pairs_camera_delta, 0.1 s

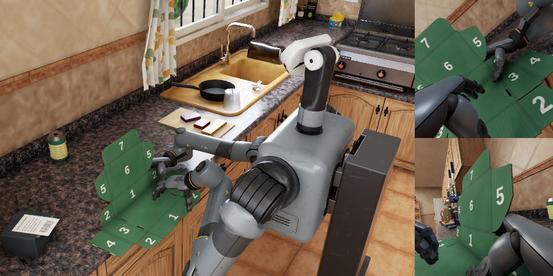R -219 169 1566, -21 85 -48, -87 -38 -30, 58, tips 23 11 124, 27 86 124, 6 85 125, -16 80 121. L -114 215 1476, -19 81 56, 86 41 -30, 96, tips 17 13 122, 29 -106 123, 6 -108 125, -18 -107 121. Base. Camera 1866, 4 -86 -50

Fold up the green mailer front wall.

R: position x=-1 y=+7 z=+2 grip=+1 thumb thumb_x=-7 thumb_y=-2 thumb_z=+0 index index_x=+0 index_y=-3 index_z=+0 middle middle_x=+0 middle_y=+0 middle_z=+0 ring ring_x=+0 ring_y=+0 ring_z=+0 | L: position x=+34 y=+10 z=-5 rotation rx=+4.6 ry=-4.2 rz=+6.5 thumb thumb_x=+0 thumb_y=+0 thumb_z=+0 index index_x=+0 index_y=+0 index_z=+1 middle middle_x=+0 middle_y=+1 middle_z=+0 ring ring_x=+0 ring_y=+0 ring_z=+0 | base forward=+0 left=+0 turn_left=+0.0
